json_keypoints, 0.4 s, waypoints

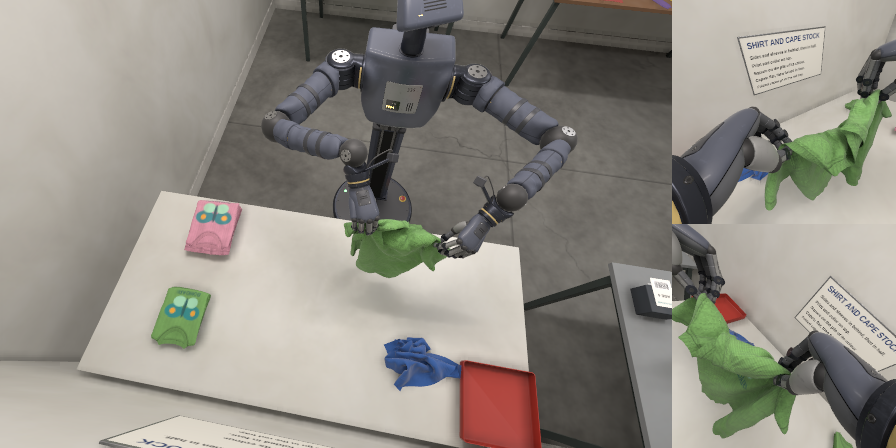R 625 -53 484, 17 14 -98, 92 33 21, 2, tips 15 36 126, 21 54 126, 4 53 127, -13 47 122, -28 49 109. L 632 155 460, 4 -58 -82, -95 23 -21, 0, tips 16 -44 122, 21 -58 125, 4 -57 124, -12 -54 122, -28 -57 109. Base. Camera 1002 -98 1298, -41 -6 -91, -16 99 1
{"right": {"points": [604.4, -68.8, 601.0, 614.9, -56.2, 481.6, 635.0, -48.9, 486.2], "thumb": [14.6, 36.4, 125.9], "index": [21.3, 53.8, 126.4], "middle": [4.2, 52.7, 127.0], "ring": [-12.9, 47.4, 122.0], "little": [-27.6, 48.6, 109.3]}, "left": {"points": [627.2, 223.9, 558.1, 622.7, 157.1, 458.0, 641.7, 152.5, 462.2], "thumb": [15.6, -44.2, 122.1], "index": [20.8, -58.4, 124.8], "middle": [3.8, -57.3, 124.1], "ring": [-12.3, -53.9, 121.8], "little": [-28.0, -56.7, 109.3]}, "base": [0.0, 0.0, 0.000]}

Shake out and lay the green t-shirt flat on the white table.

{"right": {"points": [607.3, -82.4, 600.7, 619.2, -68.7, 481.6, 638.2, -64.1, 485.7], "thumb": [15.5, 48.5, 121.9], "index": [21.0, 45.7, 123.7], "middle": [4.2, 46.4, 123.6], "ring": [-12.8, 47.6, 122.0], "little": [-27.7, 49.4, 109.3]}, "left": {"points": [627.4, 213.6, 578.7, 625.8, 160.7, 470.5, 644.6, 155.4, 474.7], "thumb": [16.3, -50.9, 119.8], "index": [20.5, -52.0, 122.7], "middle": [3.9, -55.7, 123.4], "ring": [-12.3, -53.8, 121.8]}, "base": [0.0, 0.0, 0.001]}
